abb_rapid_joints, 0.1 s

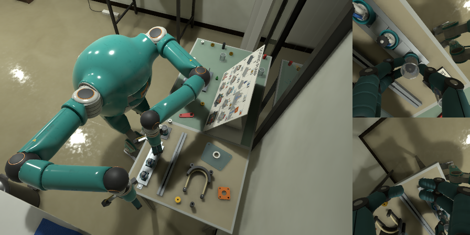R joints 120 104 -78 109 106 -93 -134, 458 -393 118, 0 0 -100, -98 22 0, 24, tips 0 -21 130, 12 20 131, -12 20 131. L joints 127 14 -70 87 -88 94 -111, 384 -170 60, 1 -3 -100, -86 52 -2, 23, tips 0 20 145, 12 -19 146, -12 -20 147. Torso joints 323. Base. Camera 690 -416 965, -30 41 -86, 81 59 0
T_ROB_R: MoveAbsJ [119.9,104.3,-78.1,109.5,106.4,-92.8,-134.3], vmax, fine, tool0;
T_ROB_R: g_MoveTo 23.8;
T_ROB_R: Set_thumb [0.0,-20.9,129.5];
T_ROB_R: Set_index [11.5,19.9,130.6];
T_ROB_R: Set_middle [-11.5,20.0,131.1];
T_ROB_L: MoveAbsJ [126.5,14.5,-70.2,87.2,-87.7,93.6,-111.0], vmax, fine, tool0;
T_ROB_L: g_MoveTo 22.6;
T_ROB_L: Set_thumb [0.0,20.0,145.1];
T_ROB_L: Set_index [11.5,-19.4,146.2];
T_ROB_L: Set_middle [-11.5,-20.0,146.6];
Set_torso [322.5];
Set_base [0.0,0.0,0.0];

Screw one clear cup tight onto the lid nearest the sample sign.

T_ROB_R: MoveAbsJ [119.9,104.3,-78.1,109.4,106.4,-92.8,-134.3], vmax, fine, tool0;
T_ROB_R: Set_thumb [0.0,-20.0,129.5];
T_ROB_R: Set_index [11.5,19.2,130.7];
T_ROB_R: Set_middle [-11.5,20.2,131.1];
T_ROB_L: MoveAbsJ [126.1,14.4,-69.9,86.8,-87.7,93.9,-131.1], vmax, fine, tool0;
T_ROB_L: g_MoveTo 7.9;
T_ROB_L: Set_thumb [0.0,4.7,139.6];
T_ROB_L: Set_index [11.5,-8.1,142.6];
T_ROB_L: Set_middle [-11.5,-6.8,142.2];
Set_base [0.0,-0.1,0.0];
